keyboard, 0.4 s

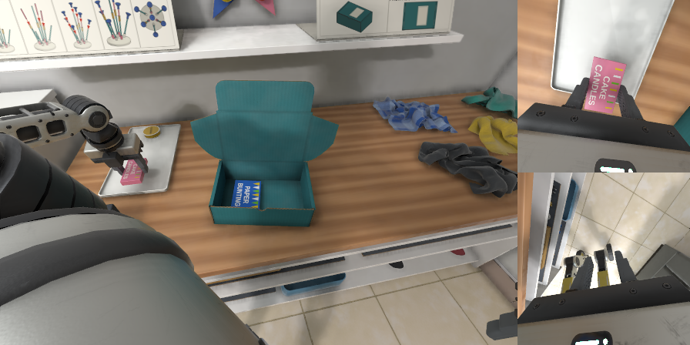R 343 360 34, 0 100 0, 76 0 -65, 40. L -357 438 434, -3 98 21, 99 0 16, 51. Base. Head 40 46. Camera 500, 0 72 69, 100 0 0

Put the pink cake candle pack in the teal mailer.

L> d22 r55 s43 k1 e1 x1
